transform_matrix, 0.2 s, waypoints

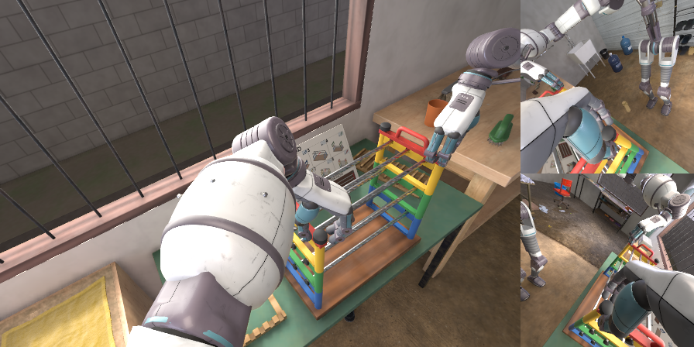R 623 -209 415, 1 -8 -100, -8 99 -8, 34, tips 21 30 153, 33 85 155, 9 85 154. L 624 213 415, 4 10 -99, 46 88 11, 34, tips 22 -31 153, 34 -85 155, 9 -85 155. Base. Camera 364 445 918, 68 -31 -67, -51 -85 -13
right matrix: -0.997 -0.079 0.013 0.623 -0.079 0.994 -0.081 -0.209 -0.007 -0.082 -0.997 0.415; gripper: 0.034; thumb: 0.021 0.030 0.153; index: 0.033 0.085 0.155; middle: 0.009 0.085 0.154
left matrix: -0.888 0.457 0.043 0.624 0.459 0.883 0.097 0.213 0.006 0.106 -0.994 0.415; gripper: 0.034; thumb: 0.022 -0.031 0.153; index: 0.034 -0.085 0.155; middle: 0.009 -0.085 0.155
base: 0.000 0.000 0.000

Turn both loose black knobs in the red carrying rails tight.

right matrix: -0.861 -0.507 0.042 0.622 -0.508 0.858 -0.074 -0.208 0.002 -0.085 -0.996 0.415; gripper: 0.033; thumb: 0.021 0.031 0.153
left matrix: -0.999 0.032 0.004 0.623 0.032 0.996 0.088 0.212 -0.001 0.088 -0.996 0.417
